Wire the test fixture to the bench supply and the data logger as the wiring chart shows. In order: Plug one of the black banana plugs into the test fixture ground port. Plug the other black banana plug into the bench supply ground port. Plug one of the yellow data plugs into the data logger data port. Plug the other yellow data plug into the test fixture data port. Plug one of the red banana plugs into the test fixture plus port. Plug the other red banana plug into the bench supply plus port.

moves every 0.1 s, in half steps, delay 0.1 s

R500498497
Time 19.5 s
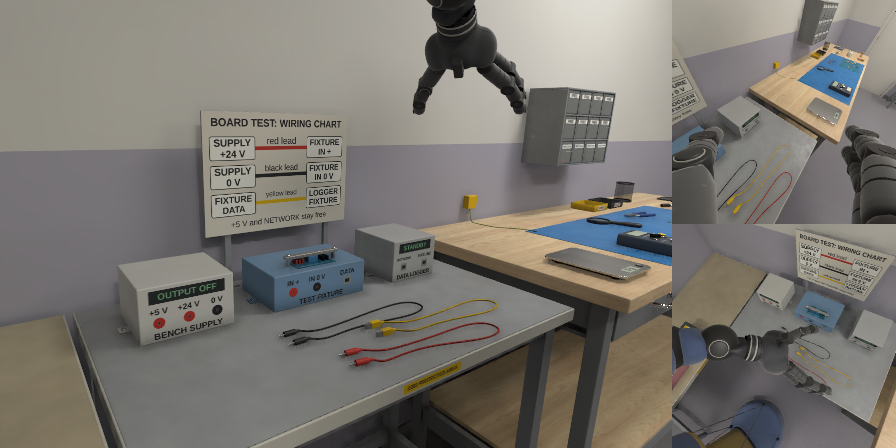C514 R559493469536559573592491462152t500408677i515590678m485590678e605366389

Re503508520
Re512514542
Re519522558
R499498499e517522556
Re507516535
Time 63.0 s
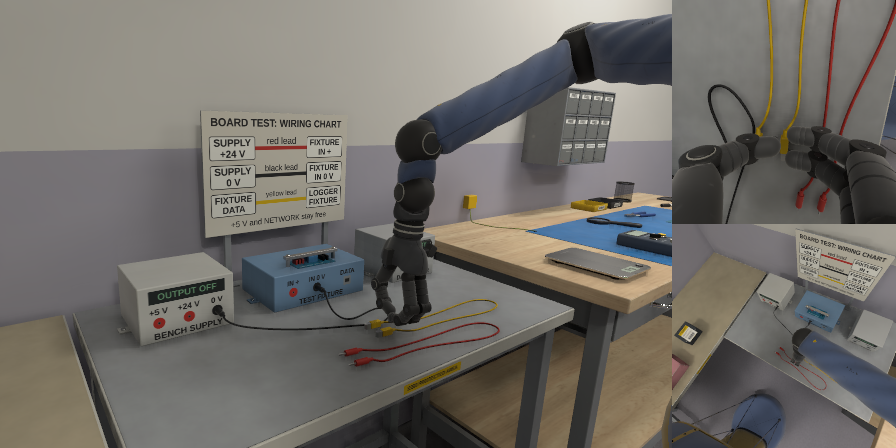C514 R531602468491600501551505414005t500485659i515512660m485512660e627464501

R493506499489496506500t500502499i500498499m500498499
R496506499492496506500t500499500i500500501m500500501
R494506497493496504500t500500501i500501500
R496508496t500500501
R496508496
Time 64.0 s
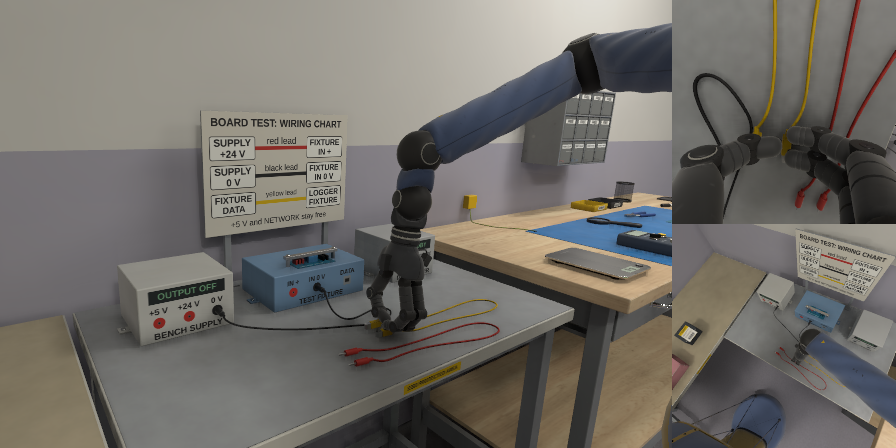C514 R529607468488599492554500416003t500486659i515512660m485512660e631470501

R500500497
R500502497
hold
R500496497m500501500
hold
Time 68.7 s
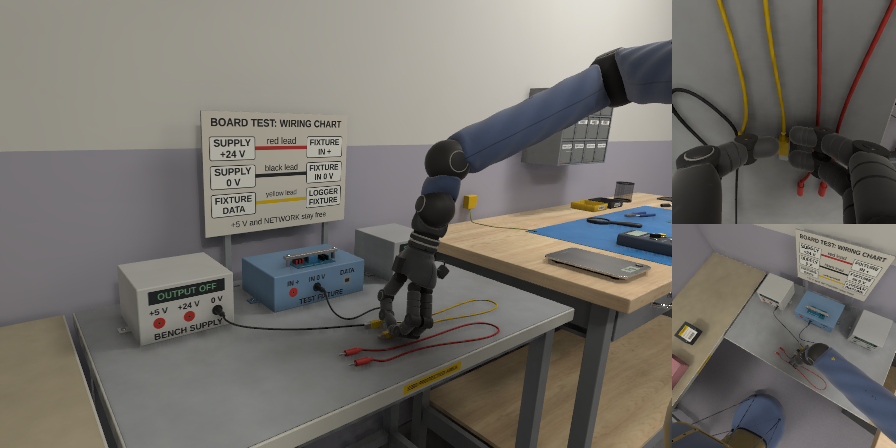C514 R531608464473595488541500409010t500483658i515515660m485517661e647476501

R500502489507484487500m500499500
R499502487510490482500m500499500
R501502487514494477500
R501504490514496477500
R501504493511498480500
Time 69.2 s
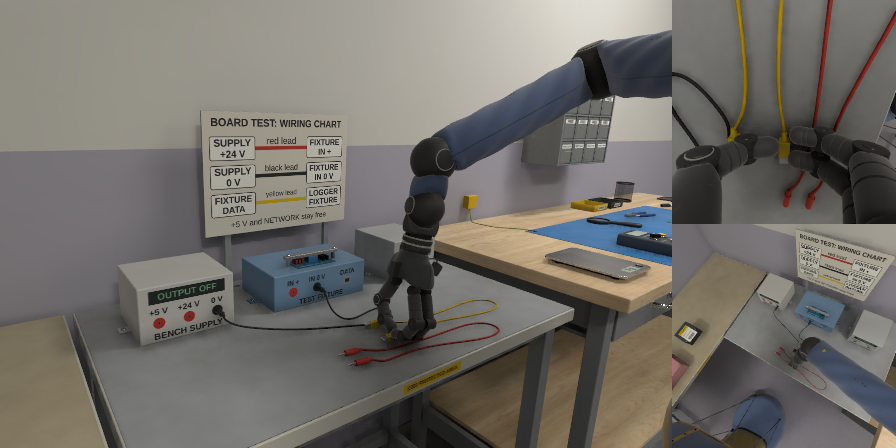C514 R532609462485599491552500415010t500483658i515515660m485516660e634472502

R500502497508500486500m500499500
R499502499506502491500t500501501
hold
R500498497501500499500
hold
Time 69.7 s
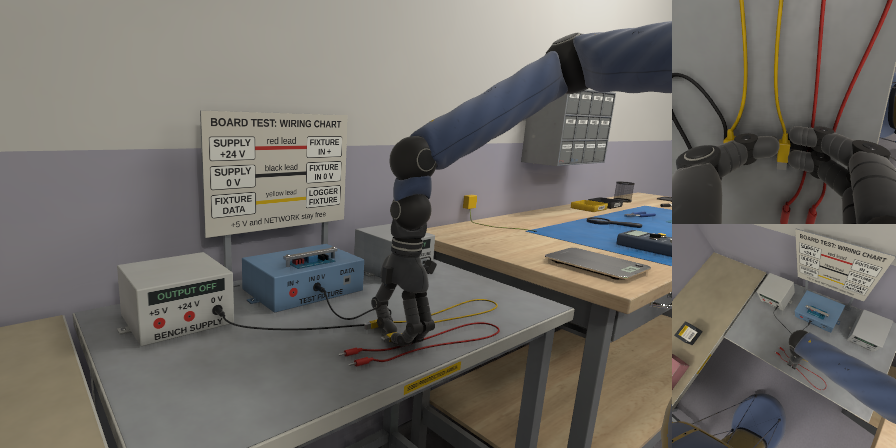C514 R532610462496600498552500415010t500483659i515515660m485516660e622470501

Rm500498500
Rt500502499
hold
hold
R500500497t500501499i500496500
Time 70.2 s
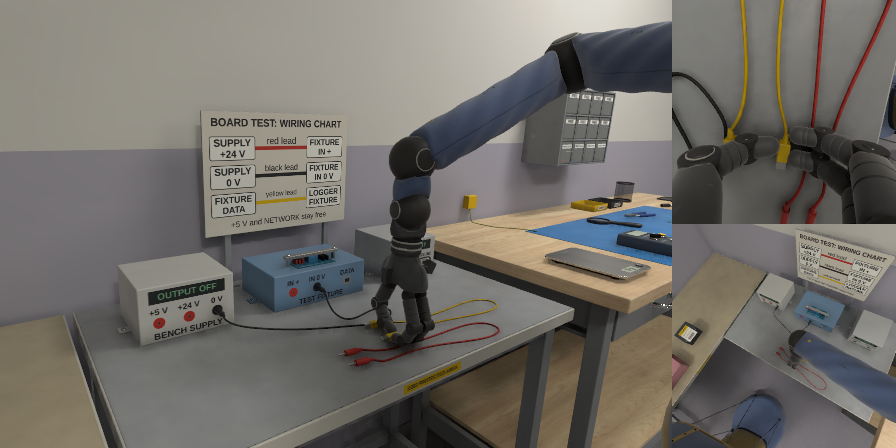C514 R532610462496600498553500415010t500483659i515515660m485515661e622470501

Ri500495500m500499499
R500500497
Rt500504498i500499499m500496498
Rt500511494i500494496m500491496
Rt500517490i500489493m500486493
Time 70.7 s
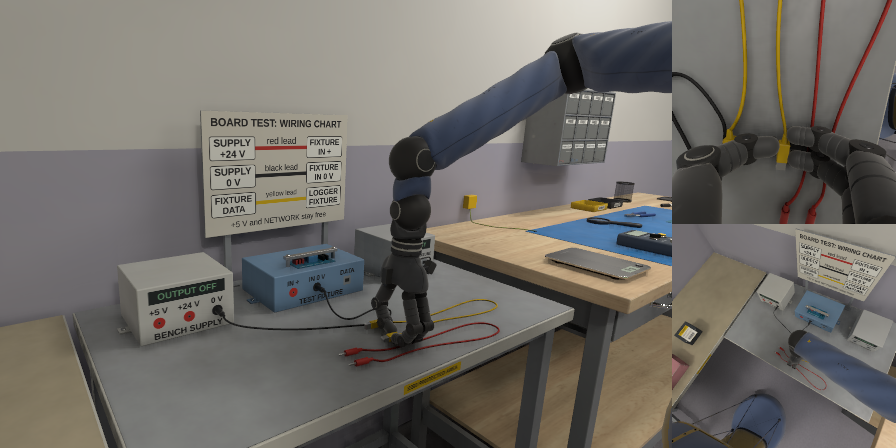C514 R532610462496600498553500415008t500483659i515512660m485515660e622470501

Rt500518489i500487493m500485492
Ri500487493m500485492
hold
Ri500487493m500484492
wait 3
R504476504
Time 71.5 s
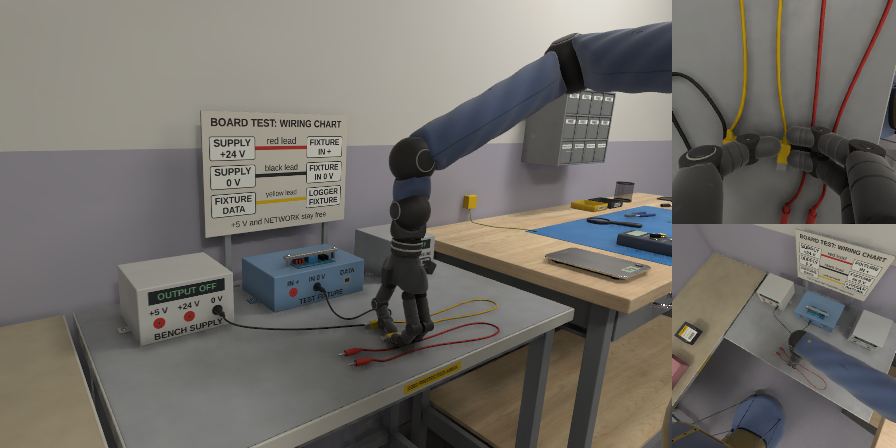C514 R532610462496600498553500415005t500485659i515512659m485514660e622470501

R510454513501502501500e527472498
R524440535510516507500e559466500
R538442555520532514500e588476500
R547452566526540522500e605492497
R550468569528544525500e609506495
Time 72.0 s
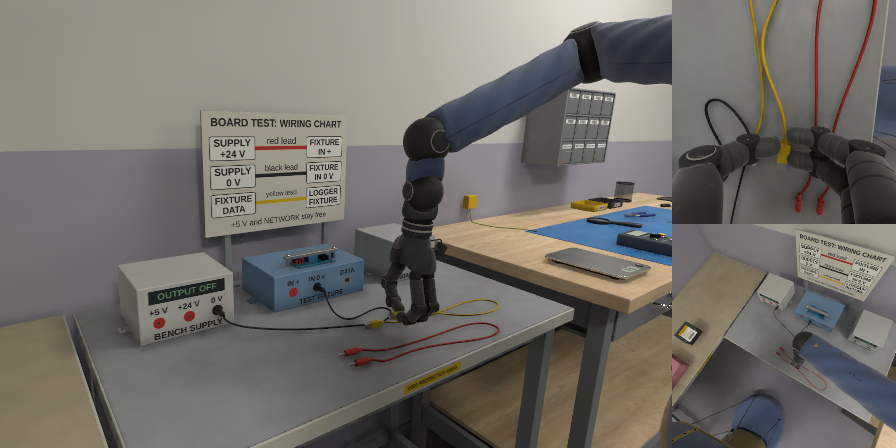C514 R537600470491599506542509410005t500485659i515511659m485514660e634464501

R548476573528546525500e598512492
R550480580524548524500e598520490
R551486585514548520500e599542488
R551490587506546514500e593542485
R551494590499546513500
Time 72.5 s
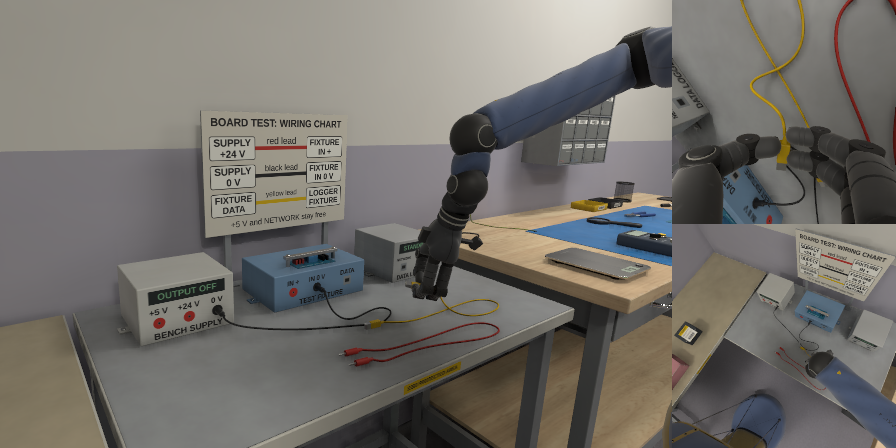C514 R549594492478592532497532405005t500485659i515511659m485514660e660468499

R547496589496546513500
R546496590492546509500
R544500592486546506500e537502488
R543504593476546502500
R542506595466544497500
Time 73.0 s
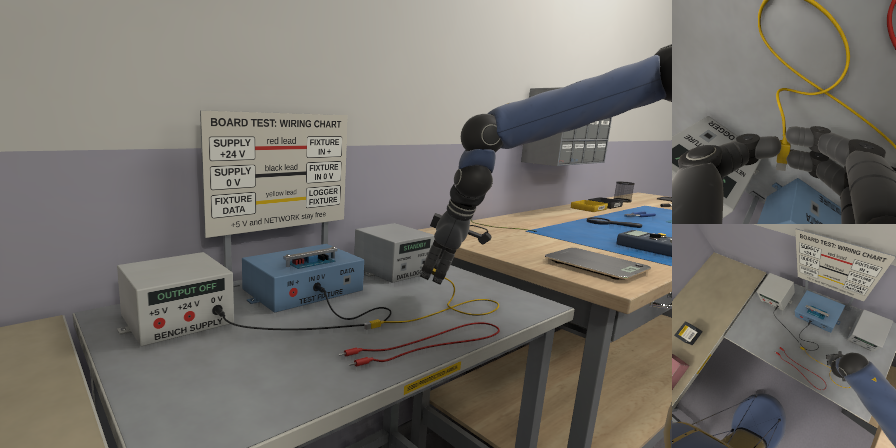C514 R562594517484593534455524414005t500485659i515511659m485514660e676472496

R536510595460542495500
R532514593460542492500e448502516
R522518580470534493500e438504517
R512520568484522496500
R504518547496512499500
